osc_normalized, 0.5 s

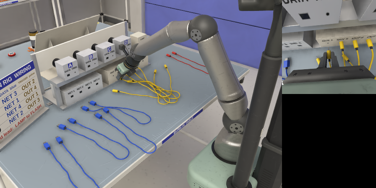R 659 50 67, 61 0 -79, 0 -100 0, 13. Base. Camera -270 861 752, 58 -60 -54, -73 -68 -2

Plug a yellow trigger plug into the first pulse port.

[0.007, 0.006, -0.013, 0.000, 0.000, 0.000, 1.00, 0.000, 0.000, 0.000]
